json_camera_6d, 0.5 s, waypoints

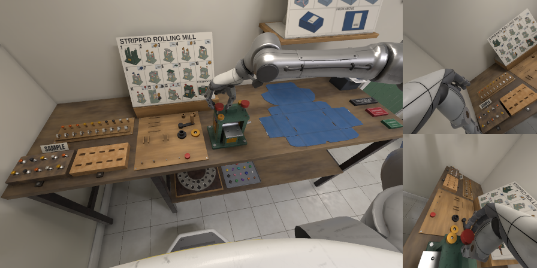R 70 -109 600, 1 62 79, -97 -19 17, 38, tips 14 23 134, 26 77 135, 6 77 135, -11 45 62. L -569 -78 255, 0 62 78, 16 77 -62, 104, tips 9 10 133, 25 -112 135, 6 -113 135, -11 -113 131. Base. Head -9 51. Camera 597, 0 -62 -78
{"right": {"position": [0.070, -0.109, 0.600], "rotation": [-0.255, 0.762, -0.595, -0.967, -0.193, 0.166], "gripper": 0.038, "thumb": [0.014, 0.023, 0.134], "index": [0.026, 0.077, 0.135], "middle": [0.006, 0.077, 0.135], "ring": [-0.011, 0.045, 0.062]}, "left": {"position": [-0.569, -0.078, 0.255], "rotation": [0.988, -0.123, 0.098, 0.157, 0.772, -0.616], "gripper": 0.104, "thumb": [0.009, 0.010, 0.133], "index": [0.025, -0.112, 0.135], "middle": [0.006, -0.113, 0.135], "ring": [-0.011, -0.113, 0.131]}, "base": [0.000, 0.000, 0.000], "head": [-0.158, 0.897]}

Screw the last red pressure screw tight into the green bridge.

{"right": {"position": [0.068, -0.110, 0.598], "rotation": [0.284, 0.751, -0.597, -0.959, 0.222, -0.178], "gripper": 0.028, "thumb": [0.015, 0.029, 0.134], "index": [0.026, 0.074, 0.135], "middle": [0.006, 0.073, 0.135], "ring": [-0.011, 0.043, 0.071]}, "left": {"position": [-0.570, -0.078, 0.256], "rotation": [0.988, -0.124, 0.097, 0.157, 0.772, -0.616], "gripper": 0.104, "thumb": [0.009, 0.010, 0.133], "index": [0.025, -0.112, 0.135], "middle": [0.006, -0.113, 0.135], "ring": [-0.011, -0.113, 0.131]}, "base": [0.000, 0.000, 0.000], "head": [-0.157, 0.896]}
